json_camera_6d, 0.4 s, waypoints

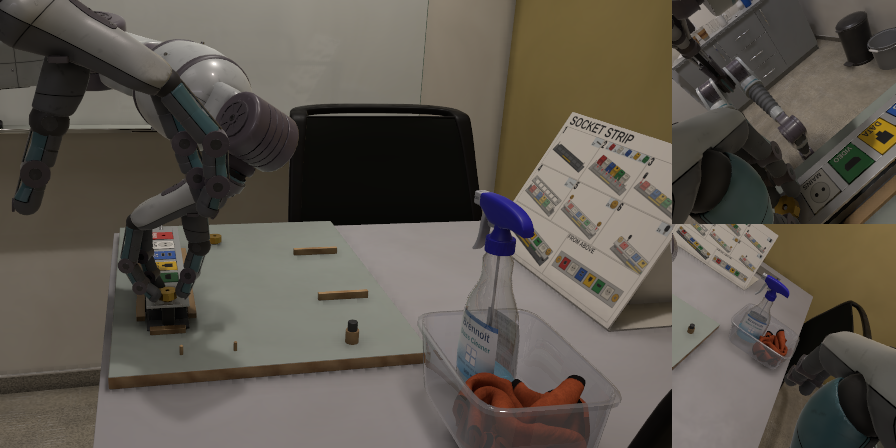R -181 -26 621, -5 95 31, 97 -3 24, 119, tips 21 -14 152, 30 130 154, 6 130 155. L -231 83 1027, -6 95 31, 100 4 7, 16, tips 20 -39 154, 35 -75 156, 9 -76 155. Base. Camera 487, 5 -95 -31
{"right": {"position": [-0.181, -0.026, 0.621], "rotation": [-0.239, -0.310, 0.920, 0.970, -0.030, 0.242], "gripper": 0.119, "thumb": [0.021, -0.014, 0.152], "index": [0.030, 0.130, 0.154], "middle": [0.006, 0.130, 0.155]}, "left": {"position": [-0.231, 0.083, 1.027], "rotation": [-0.059, -0.311, 0.949, 0.997, 0.038, 0.074], "gripper": 0.016, "thumb": [0.020, -0.039, 0.154], "index": [0.035, -0.075, 0.156], "middle": [0.009, -0.076, 0.155]}, "base": [0.000, 0.000, 0.000]}

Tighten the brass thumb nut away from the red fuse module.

{"right": {"position": [-0.181, -0.026, 0.621], "rotation": [-0.239, -0.310, 0.920, 0.970, -0.031, 0.242], "gripper": 0.119, "thumb": [0.021, -0.014, 0.152], "index": [0.030, 0.130, 0.154], "middle": [0.006, 0.130, 0.155]}, "left": {"position": [-0.230, 0.078, 1.026], "rotation": [-0.319, -0.308, 0.896, 0.946, -0.045, 0.321], "gripper": 0.023, "thumb": [0.021, -0.034, 0.153], "index": [0.034, -0.079, 0.156], "middle": [0.009, -0.081, 0.155]}, "base": [0.000, 0.000, 0.000]}
